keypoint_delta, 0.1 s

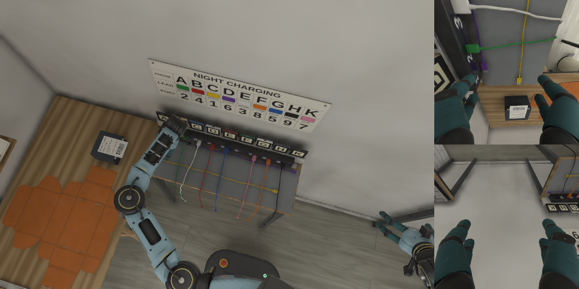R 552 997 93, 16 82 55, -96 0 28, 112, tips 19 -66 131, 19 66 131, -19 66 131, -19 -66 131. L -208 1268 448, -27 96 4, -29 -4 -96, 99, tips 19 58 131, 19 -58 131, -19 -58 131, -19 58 131. Base. Camera 2227, 0 94 33, 100 0 0

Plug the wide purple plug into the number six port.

R500500500t500500500i500500500m500500500r500500500 L501530506500501495499501504t500500500i500500500m500500500r500500500 B500500500
